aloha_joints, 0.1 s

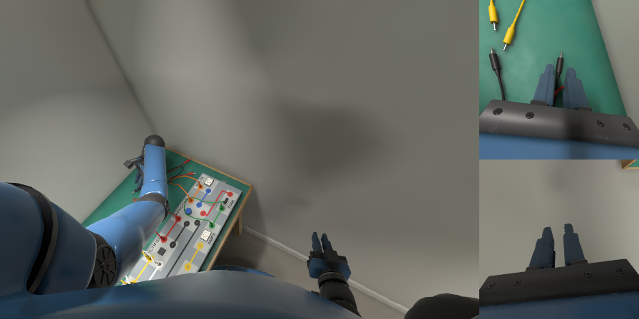R joints 0 -61 144 0 -21 0, 284 -215 187, 87 0 -49, 0 100 0, 18. L joints 25 28 58 -36 -101 -69, 442 530 46, -47 42 -77, 67 75 0, 19. Torso joints 737. Base. Camera 101 12 832, 57 9 -82, 16 -99 0
[0.441, 0.487, 1.014, -0.635, -1.764, -1.212, 0.20, 0.001, -1.073, 2.508, 0.002, -0.372, -0.003, 0.20, 0.737, 0.000, 0.000, 0.000]

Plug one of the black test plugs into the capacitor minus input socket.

[0.443, 0.504, 0.934, -0.671, -1.725, -1.185, 0.20, -0.007, -1.072, 2.508, -0.015, -0.373, 0.016, 0.20, 0.737, 0.000, 0.000, 0.000]
